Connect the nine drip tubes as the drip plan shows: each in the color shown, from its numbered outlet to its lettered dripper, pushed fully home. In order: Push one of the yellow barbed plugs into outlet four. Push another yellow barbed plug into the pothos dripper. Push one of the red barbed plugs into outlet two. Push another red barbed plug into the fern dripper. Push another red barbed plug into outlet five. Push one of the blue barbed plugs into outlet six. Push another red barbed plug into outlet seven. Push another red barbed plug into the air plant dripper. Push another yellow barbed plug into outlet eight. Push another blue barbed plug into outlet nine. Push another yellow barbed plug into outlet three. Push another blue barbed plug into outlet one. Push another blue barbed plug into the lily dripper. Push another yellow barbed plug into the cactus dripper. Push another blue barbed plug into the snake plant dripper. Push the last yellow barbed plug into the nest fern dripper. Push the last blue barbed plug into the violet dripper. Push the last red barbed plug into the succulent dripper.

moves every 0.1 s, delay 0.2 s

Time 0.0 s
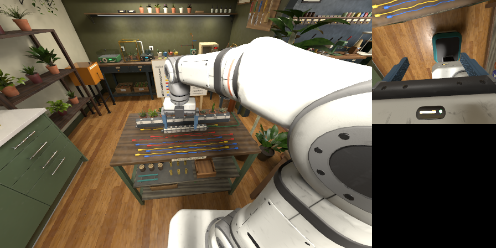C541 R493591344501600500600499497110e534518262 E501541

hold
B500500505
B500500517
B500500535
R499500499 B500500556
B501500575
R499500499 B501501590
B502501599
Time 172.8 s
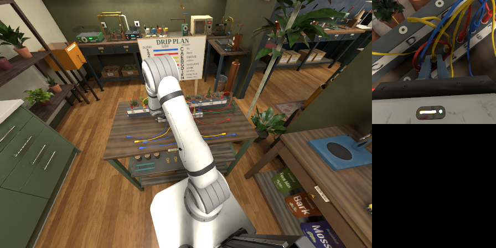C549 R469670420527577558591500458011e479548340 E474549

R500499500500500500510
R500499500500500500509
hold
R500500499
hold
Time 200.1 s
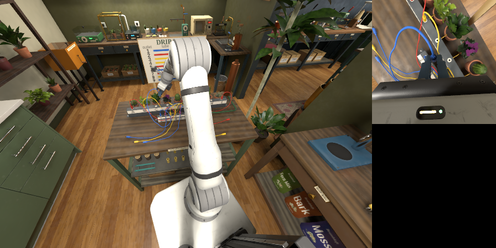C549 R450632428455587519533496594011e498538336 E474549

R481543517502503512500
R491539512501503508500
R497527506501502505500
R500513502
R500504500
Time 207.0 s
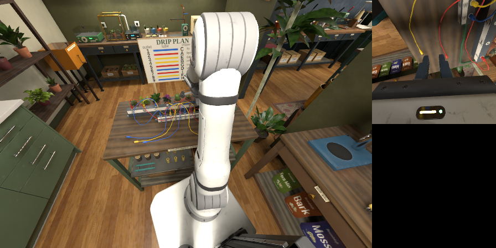C549 R532633388541591512495490599020e513521309 E474549

R535540482498495483500
R530545485499495483500
R524549488499495483500
R519550490499495484500
R514544493499496486500
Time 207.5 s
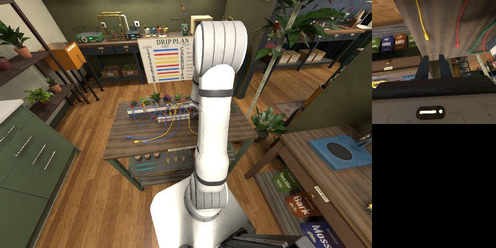C549 R549654379564575514484496599020e513528325 E474549

R511536494499497488500
R506521496500498493500
hold
hold
hold
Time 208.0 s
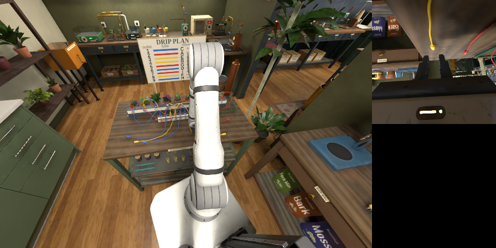C549 R554668377575564516479500598020e511541342 E474549

hold
R515505503499499500500
R529511505
R534520505500498500500
R526524504
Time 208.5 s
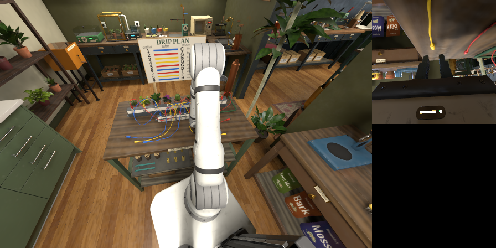C549 R559670378575565516478500598020e515542344 E474549

R514523502
R505518501
R501510500
hold
hold
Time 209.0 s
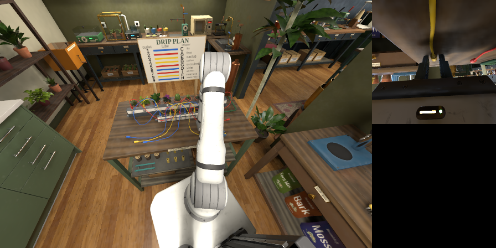C549 R566680379575564518477500597021e521550351 E474549

R500502500500499500480
hold
hold
R499502502500500501500
hold
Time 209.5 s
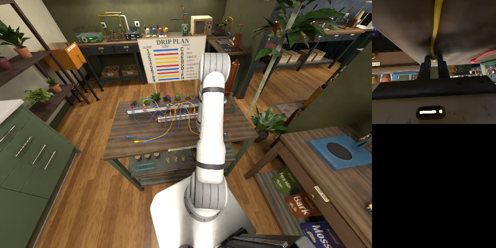C549 R566680379575564518476500597012e521550352 E474549

R500502501
R500500501
R500490501500501502500
R499476501500501505500
R495461503501503510500
R489454506501505514500
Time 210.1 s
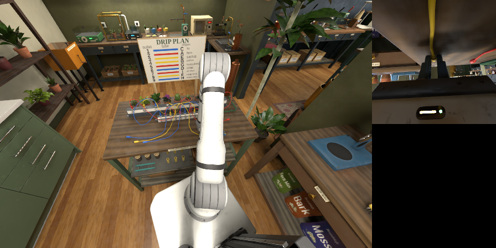C549 R566677379574565518477500597011e521546347 E474549

R484452512501506517500
R480452515502506518500
R478453516502506518500
R476454517502506519500
R472457520501506519500
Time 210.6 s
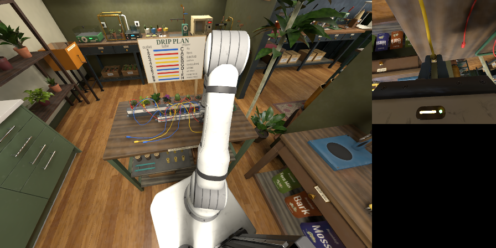C549 R559654384556582514487492599011e520527322 E474549

R469460523501506519500
R464466525501506519500
R461472527502506519500
R459479529502506519500
R457484531501506519500
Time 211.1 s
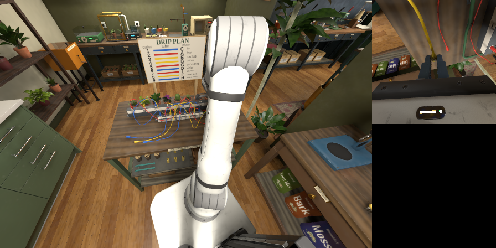C549 R544634395529595512501487599011e519523313 E474549

R455490532501506519500
R455494532501506519500
R455497532502506519500
R455499532502506519500
R454502532501506519500
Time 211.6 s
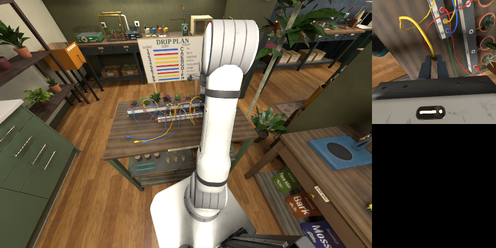C549 R523627411499599514516486598011e518526321 E474549

R454504532501506519500
R455509532501506519500
R457514532502506519500
R460522532501506519500
R464529530501506519500
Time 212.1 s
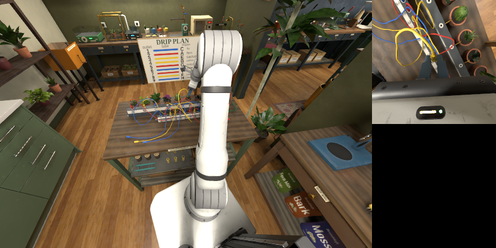C549 R500628428469593519529491595011e516534334 E474549

R472537526501506518500
R481541520502506517500
R490540514501505513500
R496533508500503508500
R499520503
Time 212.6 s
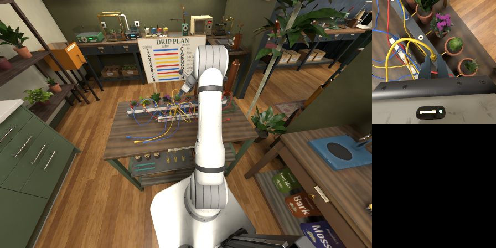C549 R485644441445579526540498592011e517547349 E474549

R500508500500501501500
hold
hold
hold
hold
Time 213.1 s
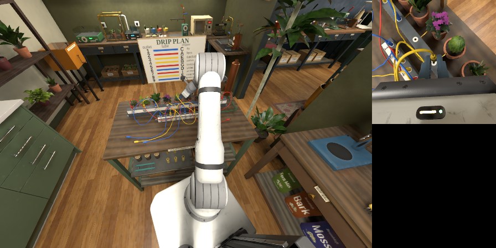C549 R485651443442577527542500591011e517550351 E474549

hold
hold
R499506499
R499512498
R499516498
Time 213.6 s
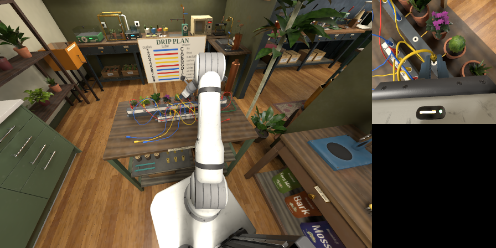C549 R485651442442577527542500591011e517550352 E474549

R500515499
R500514499
R501513500
R500508500
R500505500
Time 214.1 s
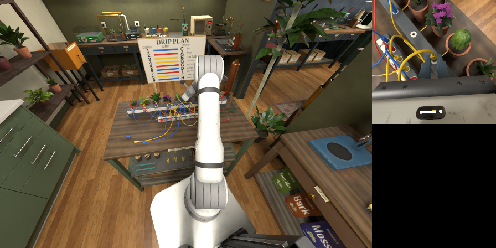C549 R485659442442577527542500591011e517553354 E474549

hold
hold
hold
hold
hold
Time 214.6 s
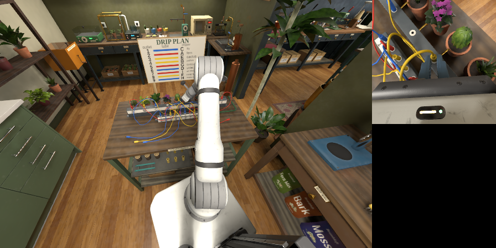C549 R485659442441576527542500591011e517554355 E474549

hold
hold
hold
hold
hold
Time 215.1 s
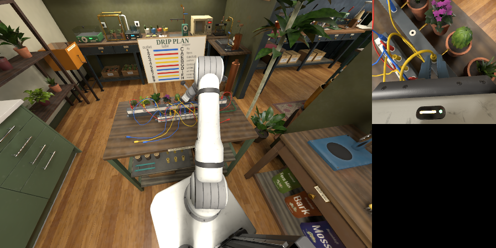C549 R485659442441576527542500591011e517554355 E474549

hold
R500507500
R500512500
R500516500
R500518500
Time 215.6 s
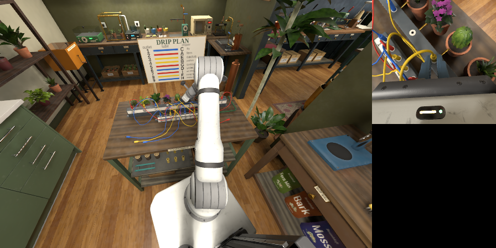C549 R485660442441576528542500591011e517555356 E474549

R500514500
R500513500
R500508500
R500503500
R500502500
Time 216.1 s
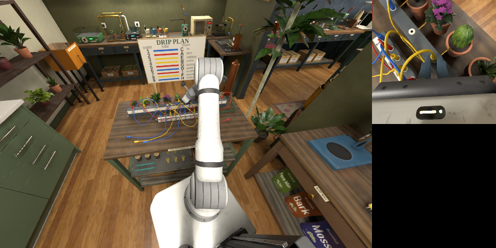C549 R485661442441575528542500591011e517555356 E474549

hold
hold
R500502500499500499510
R500502500499500499509
hold
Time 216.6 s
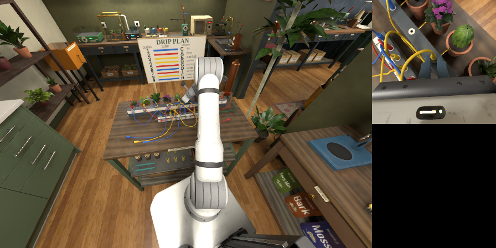C549 R485661442441576527542500591011e517555355 E474549

hold
hold
hold
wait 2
R506489497
R512477494
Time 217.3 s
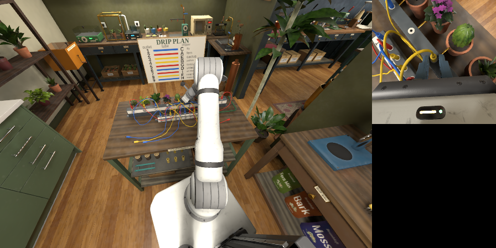C549 R485662442442577527542500591020e517555355 E474549

R515468491495505500500
R513468490489510500500
R506468490486513501500
R501468488485513501500
R495468486485513500500
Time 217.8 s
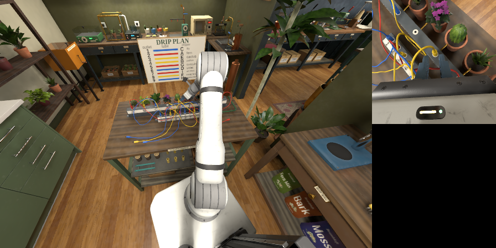C549 R490649438444579525550509586020e519546348 E474549

R492470484485513500500
R487475481485514500500
R485480477484514500500
R482484475484513500500
R481487474485513501500
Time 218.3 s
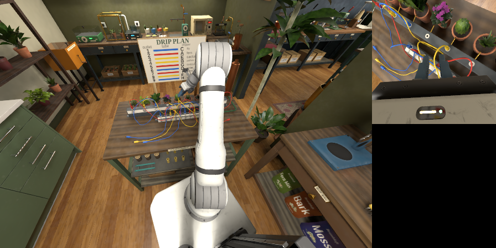C549 R486635430449584516569529566020e515538339 E474549

R480491473485514501500
R481493471485514500500
R480495471485513500500
R480496472485513501500
R480498472484513501500
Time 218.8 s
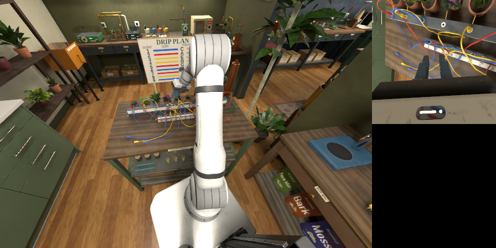C549 R477629417451587506582544538020e511532331 E474549

R480499471484514500500
R480499471485514500500
R480500471485513501500
R480502472485513501500
R480503472485513500500
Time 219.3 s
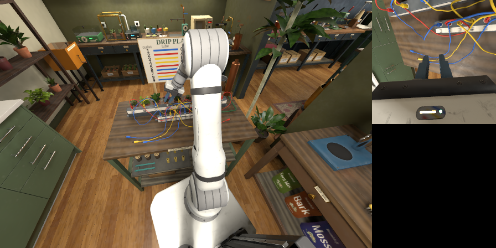C549 R466629402450587495586550505020e507529326 E474549

R480505472485514500500
R481507472485514501500
R482510474485513501500
R482512474484513501500
R482515475484513500500
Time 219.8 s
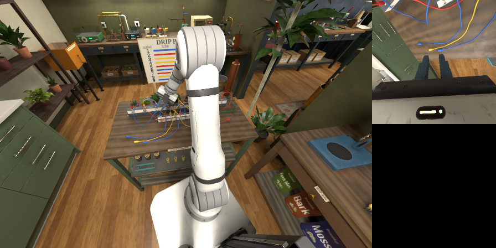C549 R456631388447583485583548471020e504528323 E474549

R483519476485514500500
R485522478485514500500
R486524480485514501500
R488526484485513501500
R489528485485513500500
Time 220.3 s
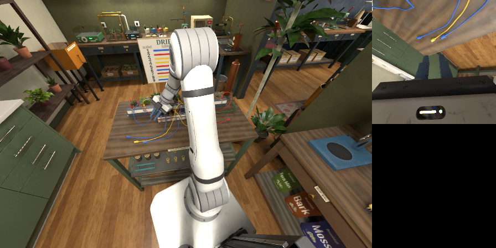C549 R447640376442578477572536440020e500530326 E474549

R491530488485513500500
R493531489485514500500
R494533492485514501500
R495533492486514501500
R495532493486513500500
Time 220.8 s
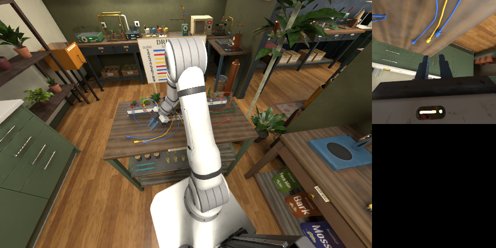C549 R442655369435571472555517418020e496538336 E474549

R496529494487512500500
R498519496492508500500
hold
hold
R500499500500500500500
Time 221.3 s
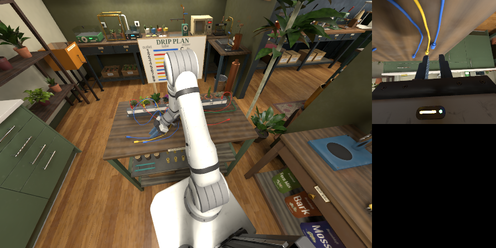C549 R440669366429564471538500407020e494546344 E474549

hold
hold
R488504495500506500496
R476509491500511500500
R471516488500514500500
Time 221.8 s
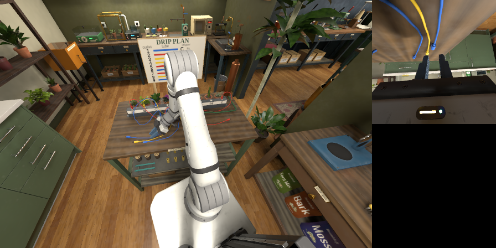C549 R440669367429564471537500407020e493546344 E474549

R476519490500513500500
R486519494500509500500
R494515497
R500509497
R501503496
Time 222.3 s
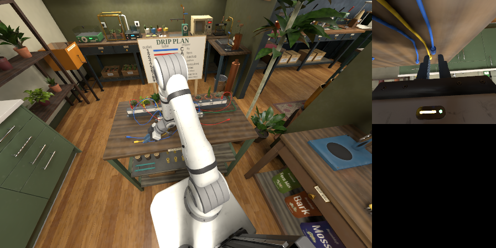C549 R429677362425565486519500402016e484550345 E474549

R501501495
R501500495
R501502497
R501503499
R500504500
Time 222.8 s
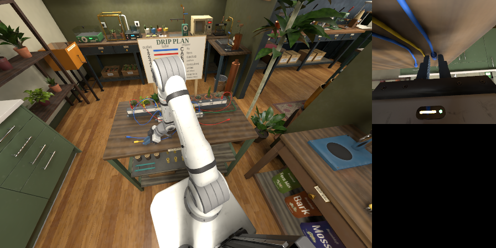C549 R429679360425564486519500402016e484551345 E474549

R500503500
R500502500
hold
hold
R500502500500500500483
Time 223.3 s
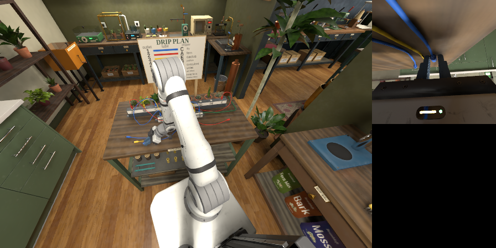C549 R429680360425564486519500402016e483552346 E474549

hold
hold
hold
hold
hold
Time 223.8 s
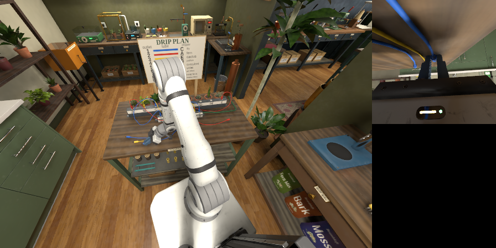C549 R429680360424564485519500402011e483552347 E474549

R500495501501500499500
R500483501501500497500
R503468502502499495500
R508456505504498492500
R514451509505497489500
R518450513506496488500
R522451516506496488500
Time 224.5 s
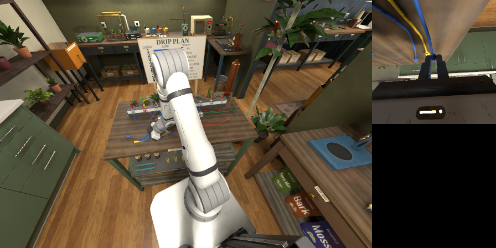C549 R431666362430570487520502402011e489537332 E474549

R524452518506497487500
R526454519505497487500
R529458521505497487500
R534464525505496487500
R538470528506496487500
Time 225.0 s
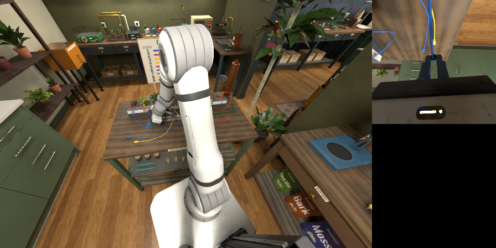C549 R443642370448585491527507404011e500524314 E474549

R541476530506497487500
R544482531506497487500
R545487533506497487500
R546492533505496487500
R546496533505496487500
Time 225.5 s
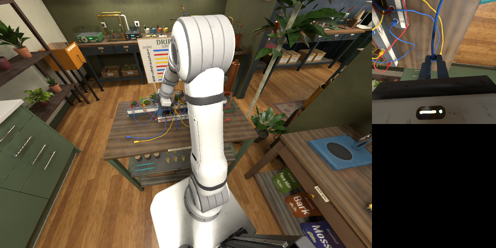C549 R463629385468595498534510407011e505522311 E474549

R546500534506497487500
R546501534506497487500
R546501534506497487500
R547501534506496487500
R547502534506496487500
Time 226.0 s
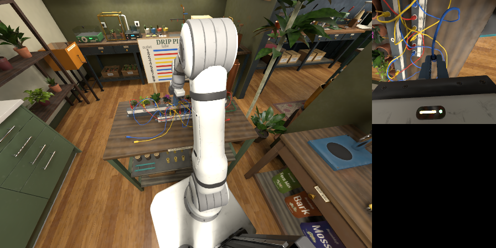C549 R487627402489599506542510410011e508525317 E474549

R547502533506497486500
R546502533506497486500
R546501534506496487500
R546502534506496487500
R547502534506497487500
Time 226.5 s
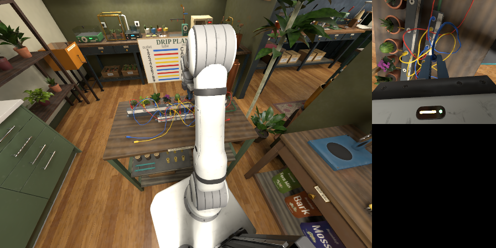C549 R510627418511598516549509413011e511529326 E474549

R547502534506497487500
R546505534506497487500
R546509534506496487500
R543516534506496487500
R539524534506497487500
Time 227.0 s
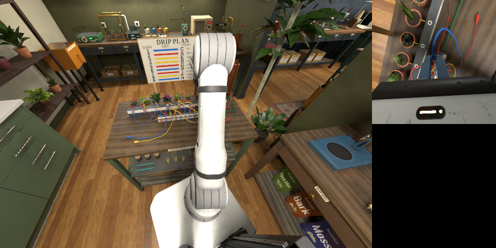C549 R534628435530591527556506417011e516535336 E474549

R531533531506497487500
R523541526505497487500
R514542518504497490500
R506538512503498493500
R501526507502498496500
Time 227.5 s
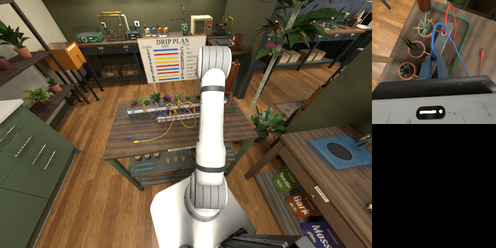C549 R550642450547580537561501421011e518548349 E474549

R499513502501499498500
hold
R500500499
hold
R501501500
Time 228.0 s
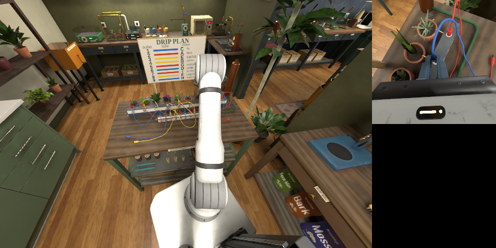C549 R550651452550577540563500422010e518552353 E474549

R502506500
R502511500
R502514500
R501514499
R501514499
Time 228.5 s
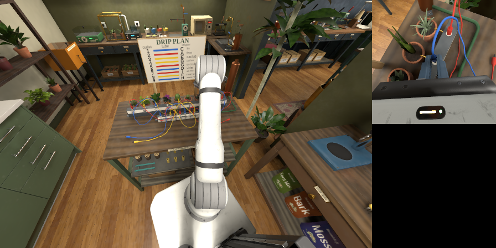C549 R551654452550577540563500422010e518553354 E474549

R500512500
R500507500
R500505500
hold
hold
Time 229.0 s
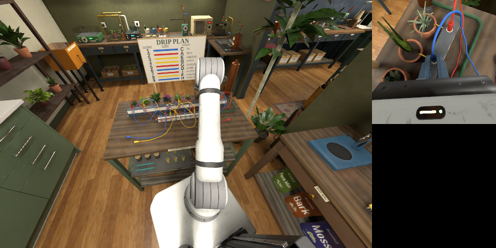C549 R551658453550576540562500422011e518555356 E474549

R500509500
R500515500
R500517500
R500519500
hold
hold
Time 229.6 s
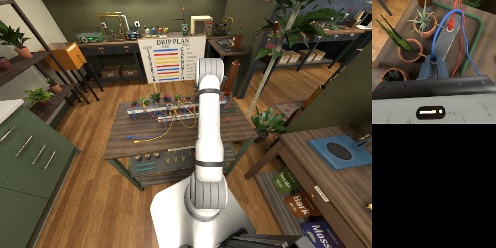C548 R551660453551575541562500422011e518557358 E474549

R500507500
R500502500
R500501500
hold
hold
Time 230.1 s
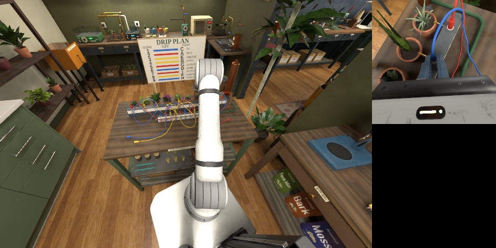C549 R551661452551576540562500422011e518556357 E474549

R500501500500500501510
R500501500500500500509
hold
hold
hold
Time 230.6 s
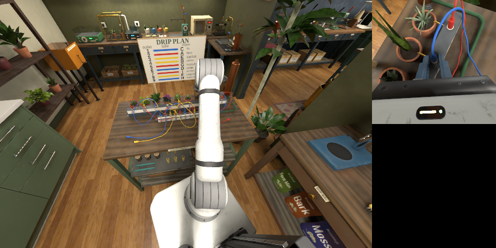C549 R551661452551576540562500422020e518557357 E474549

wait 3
R495489495
R490477491499500501500
R482465486498501505500
R478459482496503509500
R473457480495503512500
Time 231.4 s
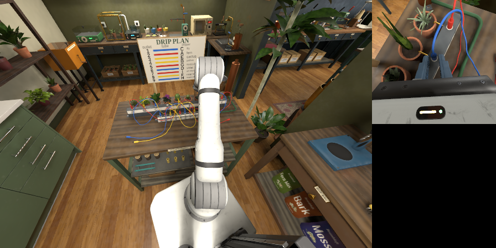C549 R549655450550577540562500422020e517551352 E474549

R470458478494504513500
R465464475493504514500
R461471472493504514500
R457478470493503514500
R455484468494503514500
